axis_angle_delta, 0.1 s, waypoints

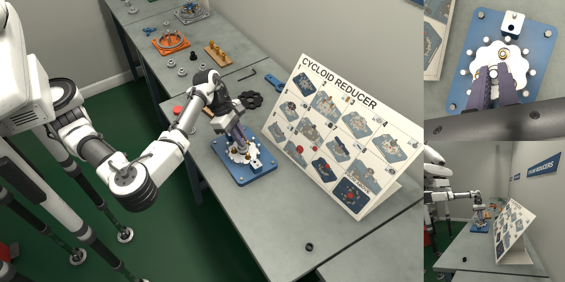R 699 -205 85, 27 -41 -87, -84 -54 0, 11. Base. Camera 411 -754 846, 21 60 -77, 90 -42 -9

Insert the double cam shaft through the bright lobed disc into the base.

position: 0.0 0.0 -1.2; rotation: -0.46 -0.53 0.72 0.2; gripper: 0.0
base: 0.0 0.0 0.0
